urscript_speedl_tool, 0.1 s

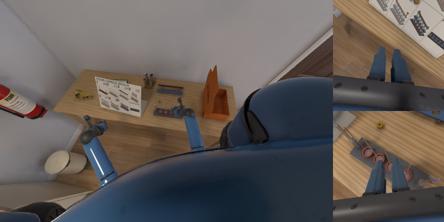R 62 794 471, -37 71 60, 85 0 53, 16. L -449 726 314, -21 71 67, 96 0 30, 16. Base. Camera 1739, 0 87 49, 100 0 0

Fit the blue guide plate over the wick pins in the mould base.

speedl(in_tool([0.051, 0.051, -0.141, 0.09, -0.05, -0.13]), a=5) # right
rq_move(104) # right
speedl(in_tool([0.000, 0.000, 0.000, 0.00, 0.00, 0.00]), a=5) # left
rq_move(213) # left
set_base([0.000, 0.000, 0.00])
